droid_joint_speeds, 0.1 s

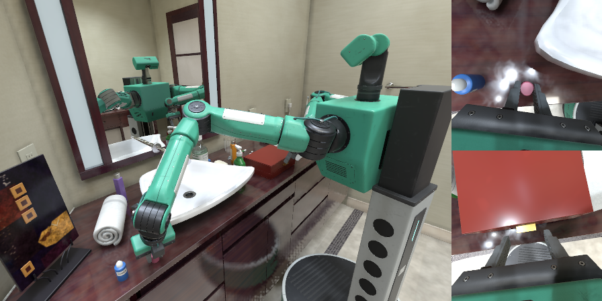R joints 93 11 -101 135 -119 90 -67, 365 31 87, 41 11 -90, 24 -97 -1, 64. L joints 107 44 107 95 96 77 40, 199 792 22, 38 1 -93, 2 -100 -1, 24. Torso joints 591. Base. Camera -372 865 569, 80 -48 -37, -53 -85 -4

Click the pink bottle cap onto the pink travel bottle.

[0.00, 0.00, 0.00, 0.00, 0.00, 0.00, 0.00, 0.42, 0.19, -0.19, -0.50, 0.12, -0.25, 0.30, 0.16, 1.00, -0.001, 0.000, 0.000, 0.00]
